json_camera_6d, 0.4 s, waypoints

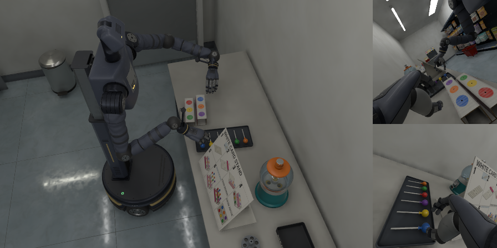R 89 88 2003, 29 50 82, 92 9 -38, 40, tips 15 20 124, 24 74 125, 6 74 126, -10 40 66, -21 39 59. L 134 -206 2174, -7 94 33, 9 -33 94, 26, tips 15 -26 125, 21 -67 126, 4 -67 125, -13 -68 122, -28 -70 109. Base. Camera 2453, -6 -63 -78
{"right": {"position": [0.089, 0.088, 2.003], "rotation": [0.261, -0.863, 0.432, 0.920, 0.086, -0.382], "gripper": 0.040, "thumb": [0.015, 0.020, 0.124], "index": [0.024, 0.074, 0.125], "middle": [0.006, 0.074, 0.126], "ring": [-0.010, 0.040, 0.066], "little": [-0.021, 0.039, 0.059]}, "left": {"position": [0.134, -0.206, 2.174], "rotation": [-0.993, -0.099, 0.059, 0.089, -0.328, 0.941], "gripper": 0.026, "thumb": [0.015, -0.026, 0.125], "index": [0.021, -0.067, 0.126], "middle": [0.004, -0.067, 0.125], "ring": [-0.013, -0.068, 0.122], "little": [-0.028, -0.070, 0.109]}, "base": [0.000, 0.000, 0.000]}

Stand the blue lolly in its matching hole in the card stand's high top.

{"right": {"position": [0.089, 0.088, 2.003], "rotation": [0.260, -0.863, 0.432, 0.920, 0.086, -0.382], "gripper": 0.040, "thumb": [0.015, 0.019, 0.124], "index": [0.024, 0.074, 0.125], "middle": [0.006, 0.074, 0.125], "ring": [-0.010, 0.040, 0.066], "little": [-0.021, 0.039, 0.059]}, "left": {"position": [0.142, -0.183, 2.187], "rotation": [-0.985, -0.100, 0.142, 0.168, -0.331, 0.928], "gripper": 0.026, "thumb": [0.014, -0.026, 0.124], "index": [0.021, -0.067, 0.126], "middle": [0.004, -0.067, 0.126], "ring": [-0.013, -0.068, 0.122], "little": [-0.028, -0.070, 0.110]}, "base": [0.000, 0.000, 0.000]}
